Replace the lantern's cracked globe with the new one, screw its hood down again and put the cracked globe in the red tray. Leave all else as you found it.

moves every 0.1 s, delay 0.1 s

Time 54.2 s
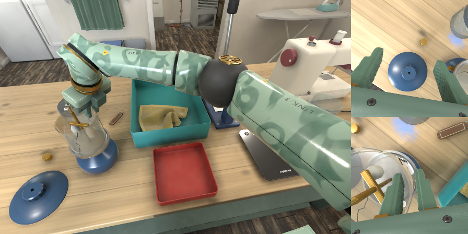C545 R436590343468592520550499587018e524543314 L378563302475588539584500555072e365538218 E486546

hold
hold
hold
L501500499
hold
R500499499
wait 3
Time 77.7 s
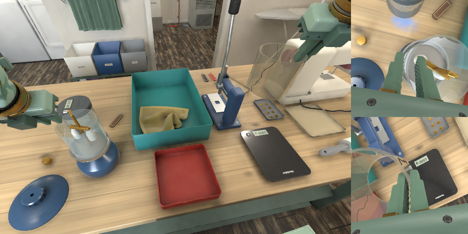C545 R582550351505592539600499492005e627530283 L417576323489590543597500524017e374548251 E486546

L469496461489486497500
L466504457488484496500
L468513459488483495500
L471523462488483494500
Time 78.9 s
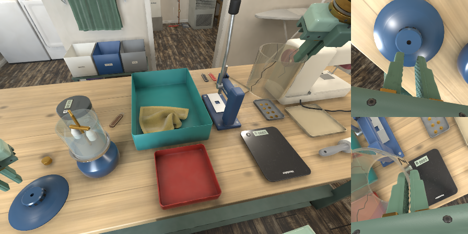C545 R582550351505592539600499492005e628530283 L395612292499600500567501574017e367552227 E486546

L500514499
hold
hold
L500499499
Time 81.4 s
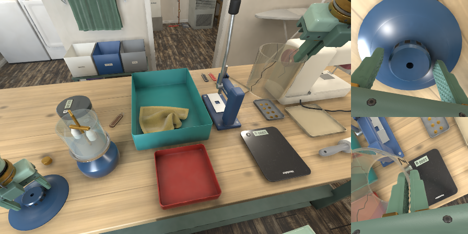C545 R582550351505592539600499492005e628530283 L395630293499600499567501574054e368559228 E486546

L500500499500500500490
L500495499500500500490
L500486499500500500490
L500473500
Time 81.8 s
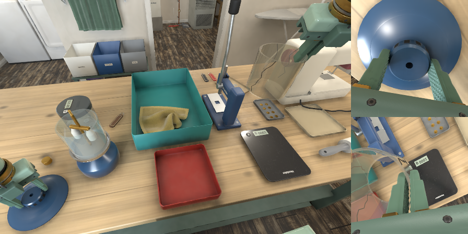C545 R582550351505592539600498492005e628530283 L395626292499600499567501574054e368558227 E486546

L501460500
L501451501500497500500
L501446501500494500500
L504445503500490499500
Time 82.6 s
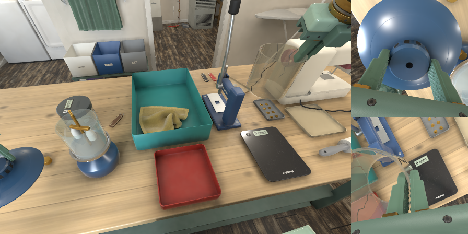C545 R582550351505592539600498492005e628530283 L397585295500600500541501591054e366542231 E486546

L509445508500476500500
L515449513500472500500
L523455520500466500500
L530466527499461500500
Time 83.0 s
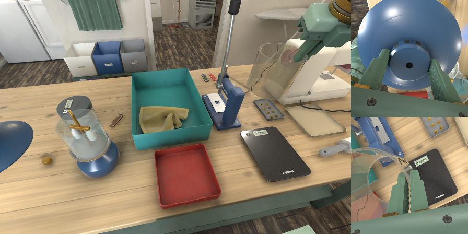C545 R582550351505592540600498492005e628530283 L404563301500600499499501600054e370529241 E486546

L536479532500457500500
L540490535501456501500
L541496535501457500500
L540502534501460500500
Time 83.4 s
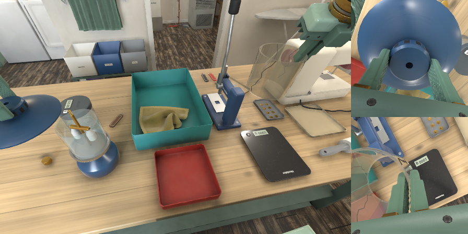C545 R582550350505592539600498492005e628530283 L420557316499600499439501579054e381517258 E486546

L537507532501463500500
L527512524501473500500
L513516511501486499500
L503514502
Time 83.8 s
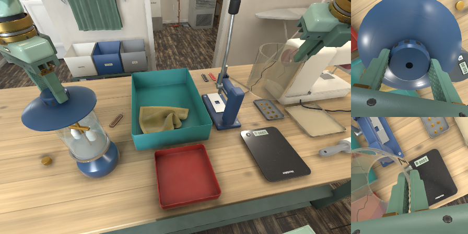C545 R582550350505592539600499492005e627530283 L432562326499600499412500548054e390515268 E486546

hold
L500501499500500500500
hold
hold
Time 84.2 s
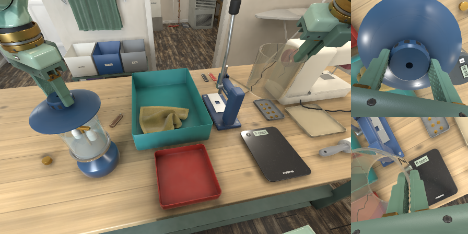C545 R582550351505592539600499492005e628530283 L432564326500600499412500548054e390516268 E486546

hold
L499503500
L500508500
L500510500
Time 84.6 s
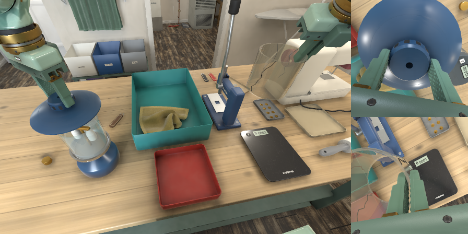C545 R582550351505592539600499492005e628530283 L432567326500600499412500548054e390517269 E486546

L500510499
L500506499
hold
hold
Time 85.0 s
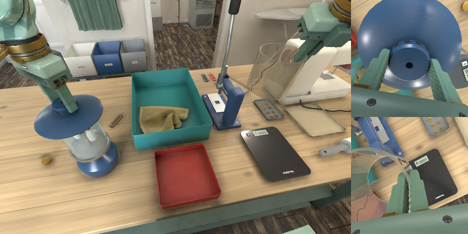C545 R582550351505592539600498492005e628530283 L432569326500600499412500548054e389519269 E486546

L500509499
L500519499
L499521499
L500518499
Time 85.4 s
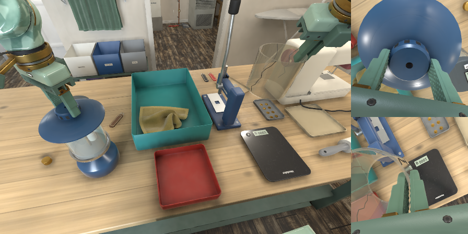C545 R582550350505592539600498492005e628530283 L432576326500600499412500548054e389523269 E486546

L500513499
L500508499
L500503499
hold
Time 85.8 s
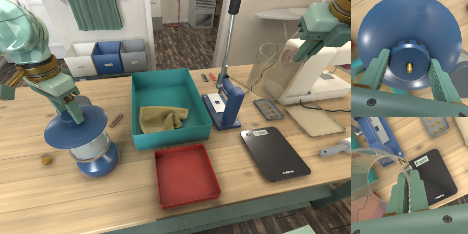C545 R582550351505592539600499492005e628530283 L432579326500600499412500548054e388525269 E486546

hold
L500501499500500500514
hold
hold
L500500499
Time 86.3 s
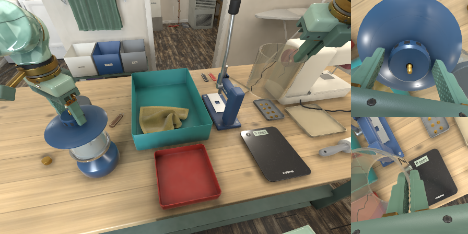C545 R582550351505592539600498492005e628530283 L432580326500600499412500548068e388525269 E486546

L500494499
L500483499
L494475499
L482471499500498500500
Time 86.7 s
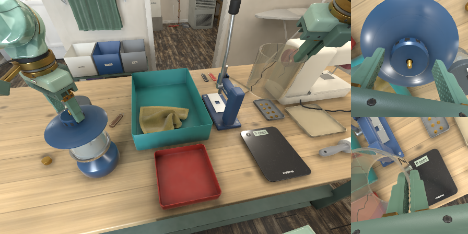C545 R582550351505592539600499492005e627530283 L430572326500600499412500548068e388522268 E486546

L467477499500496500500
L454490498500495500500
L448502497500495500500
L447507497500495501500
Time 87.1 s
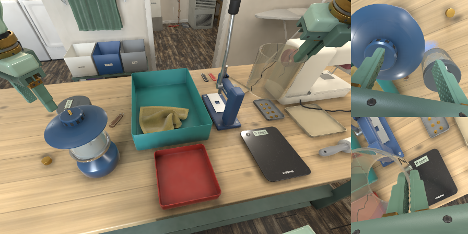C545 R582550351505592539600499492005e628530283 L410569326500600499409500541068e382521261 E486546

L450513498500494501500
L454521498500494501500
L461531498500494500500
L470541498500494500500
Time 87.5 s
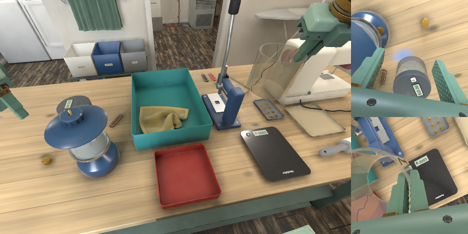C545 R582550351505592539600499492005e628530283 L392580325500600499405501532068e377528255 E486546

L479547499501495501500
L486550500501495501500
L491551499501495500500
L492552499500496500500
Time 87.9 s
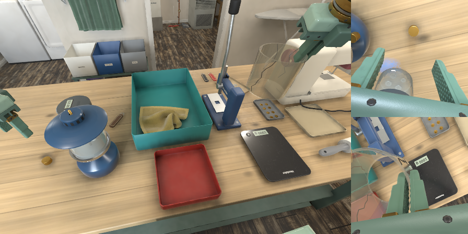C545 R582550351505592539600499492005e628530283 L385603324500600499403500525068e375539254 E486546

L494550499500497500500
L496547499501498500500
L498539500
L500527500
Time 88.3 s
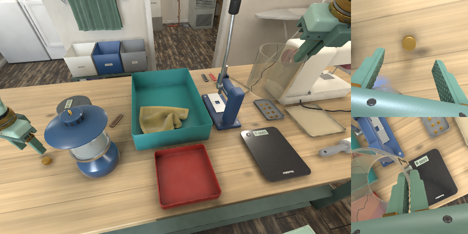C545 R582550351505592539600499492005e628530283 L384620324500600499403500523068e376548255 E486546

L501515500
hold
hold
hold
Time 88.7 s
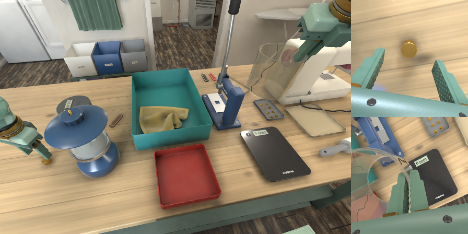C545 R582550351505592539600498492005e628530283 L384624324500600499403500523068e377550255 E486546

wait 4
L501507499500500500478
L501516499
L500522500
L500522500
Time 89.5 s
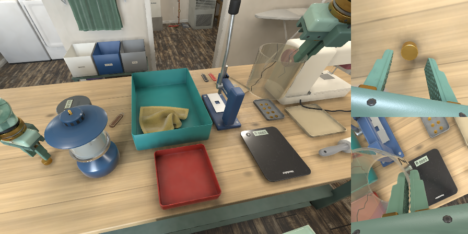C545 R582550351505592539600499492005e628530283 L384630324500600499403500523046e378553256 E486546

L500518499
L501513499
L501506500
L500502500
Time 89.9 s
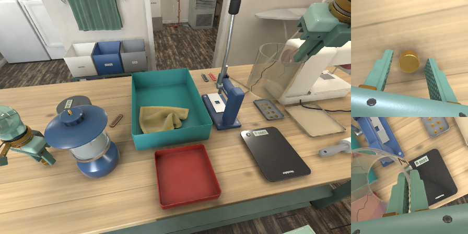C545 R582550351505592539600499492005e628530283 L384636324500600499403500523046e379556257 E486546

hold
hold
L500499499500500500460
L500499499500500500460
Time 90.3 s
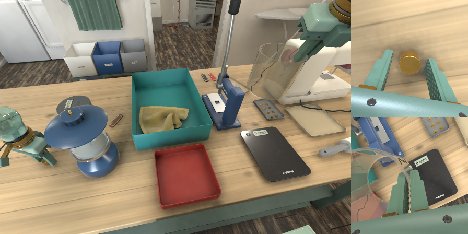C545 R582550351505592539600499492005e628530283 L384636324500600499403500523027e379556257 E486546

L500499499500500500473
hold
L500498500
L500492500
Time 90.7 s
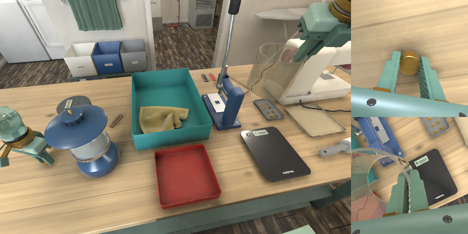C545 R582550351505592539600498492005e628530283 L384636324500600499403500523026e379556257 E486546

L500483500
L500470499
L500458499500499500500
L502451499500496500500e493474496
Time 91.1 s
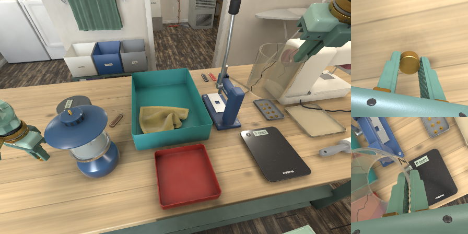C545 R582550351505592539600498492005e628530283 L384621324500600500402500522026e377551255 E486546

L503447500499493500500
L505445500499487500500
L506445500500482500500
L507445499500480500500
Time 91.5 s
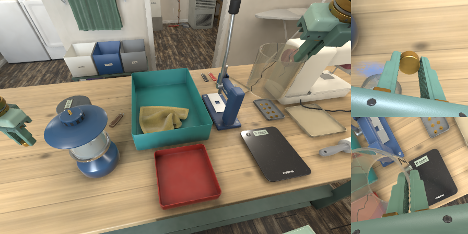C545 R582550350505592539600498492005e628529283 L386598325499600500400499501026e375539254 E486546

L508445499499478499500
L510445500499476499500
L513447501500474500500
L522451501500469500500
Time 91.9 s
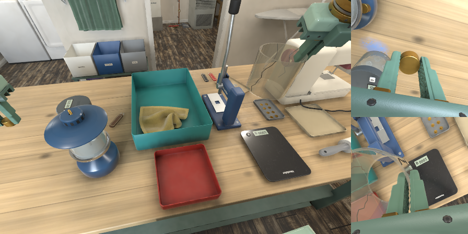C545 R582550350505592539600498492005e628529283 L390577325500600500405500469026e376526254 E486546

L532458500499463500500
L542470501499457500500
L549482502500454500500
L553493501500454500500
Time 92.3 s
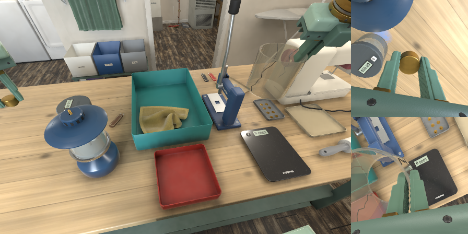C545 R582550350505592539600498492005e628530283 L411563326499600499448499415026e383512258 E486546

L554500501500455500500
L550504501501459500500
L544507501501464499500
L527512500500478499500e514491508
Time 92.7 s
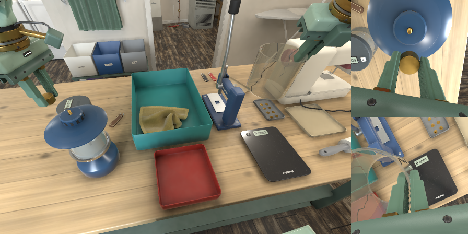C545 R582550350505592539600499492005e627530283 L431566326499600499502499400026e393504265 E486546

L510515500500491499500
L501510500
hold
hold
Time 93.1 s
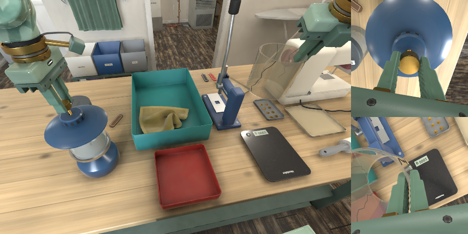C545 R582550350505592539600498492005e628530283 L432570326500600499507499400026e395504266 E486546

L500499499
L500500499
L500501499
L501502500
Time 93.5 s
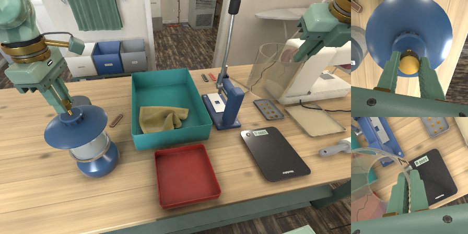C545 R582550351505592539600498492005e628530283 L432570326500600499506499400026e395504266 E486546

L501503500
L500504499
L500504499
L500503499
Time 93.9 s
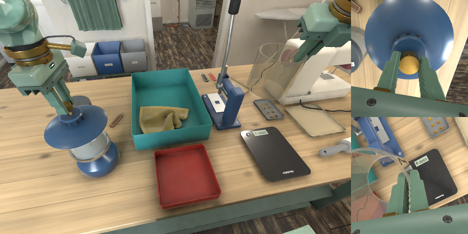C545 R582550351505592539600499492005e628530283 L432572327500600499506499400026e394505266 E486546

L500502499
hold
hold
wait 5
L499503499
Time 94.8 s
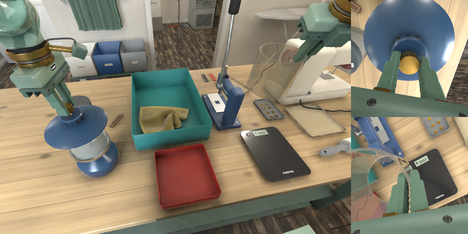C545 R582550351505592539600499492005e628530283 L432573326500600499506499400026e394505267 E486546

L499506499500504500500
L500505499500523500500
L499503498500543500500
L500503499500552500500
